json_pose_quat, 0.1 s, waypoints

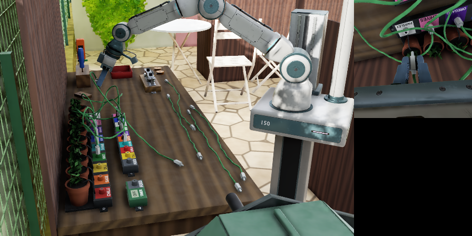R 313 -713 181, 22 -40 -89, 88 47 1, 15. Base. Camera 1598 256 699, -83 -40 -39, -44 90 0
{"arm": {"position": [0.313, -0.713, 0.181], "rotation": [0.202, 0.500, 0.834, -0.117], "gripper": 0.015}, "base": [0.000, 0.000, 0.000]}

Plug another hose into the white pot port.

{"arm": {"position": [0.311, -0.745, 0.103], "rotation": [0.269, 0.604, 0.716, -0.224], "gripper": 0.000}}
